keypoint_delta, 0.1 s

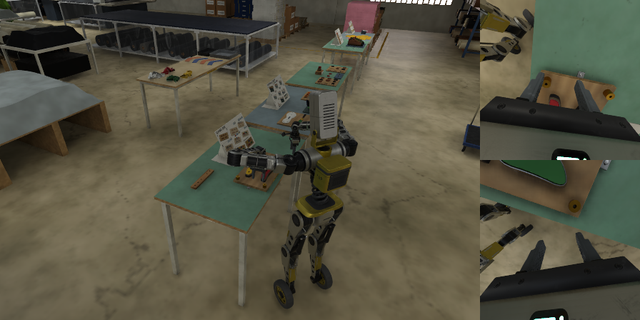R 423 1190 1980, 0 100 0, -9 0 100, 60. L 136 1188 1608, 0 100 -1, -90 0 45, 60. Base. Camera 1313, 1 54 84, 100 -1 0

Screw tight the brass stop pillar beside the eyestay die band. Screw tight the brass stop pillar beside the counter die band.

done
